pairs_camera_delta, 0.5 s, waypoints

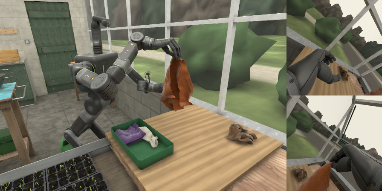R 176 -201 860, 68 73 11, 67 -55 -50, 0, tips 15 39 125, 22 51 126, 4 47 126, -12 47 122, -28 49 109. L 206 -34 1120, 72 38 -58, -69 28 -67, 50, tips 15 -14 125, 21 -80 126, 4 -80 125, -13 -80 122, -27 -81 109. Base. Camera 1379, -4 -93 -36

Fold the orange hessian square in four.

R: position x=+0 y=+0 z=+0 thumb thumb_x=+1 thumb_y=+14 thumb_z=-4 index index_x=-1 index_y=-8 index_z=-3 middle middle_x=+0 middle_y=-4 middle_z=-2 ring ring_x=+0 ring_y=+0 ring_z=+0 little little_x=+0 little_y=+0 little_z=+0 | L: grip=-1 thumb thumb_x=+0 thumb_y=+0 thumb_z=+0 index index_x=+0 index_y=+0 index_z=+0 middle middle_x=+0 middle_y=+0 middle_z=+0 ring ring_x=+0 ring_y=+0 ring_z=+0 little little_x=+0 little_y=+0 little_z=+0
